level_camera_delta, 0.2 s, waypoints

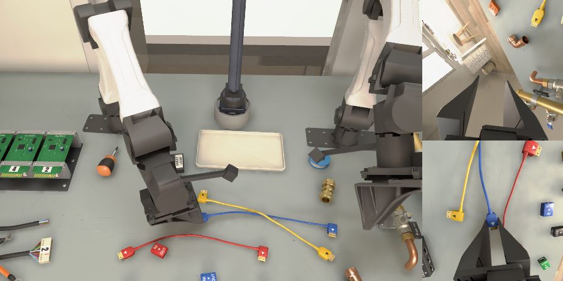R -23 700 428, 21 97 -9, 23 -14 -96, 19. L 276 565 337, 6 66 -75, 67 53 52, 50. Camera 737, 0 74 68, 100 0 0

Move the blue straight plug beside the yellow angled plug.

R498516511503502501515 L500500500500500500501
